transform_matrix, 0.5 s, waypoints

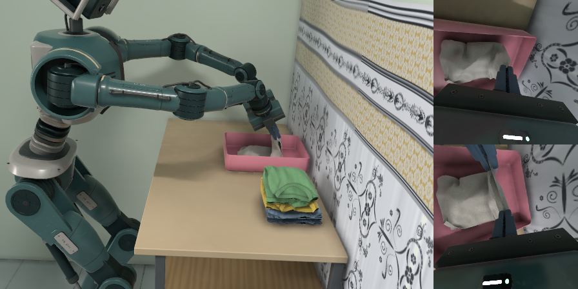R 662 68 114, 49 31 -81, 86 -5 50, 2. L 662 170 113, 49 -19 -85, 86 -4 51, 3. Base. Camera 341 -1385 646, 8 93 -37, 100 -6 6
right matrix: -0.117 0.862 0.493 0.662 0.950 -0.048 0.308 0.068 0.289 0.505 -0.814 0.114; gripper: 0.002
left matrix: 0.133 0.861 0.490 0.662 0.980 -0.041 -0.193 0.170 -0.146 0.507 -0.850 0.113; gripper: 0.003
base: 0.000 0.000 0.000

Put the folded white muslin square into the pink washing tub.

right matrix: -0.074 0.914 0.400 0.602 0.957 -0.048 0.286 0.071 0.280 0.404 -0.871 0.077; gripper: 0.000
left matrix: 0.131 0.912 0.388 0.602 0.976 -0.051 -0.210 0.174 -0.172 0.407 -0.897 0.076; gripper: 0.005
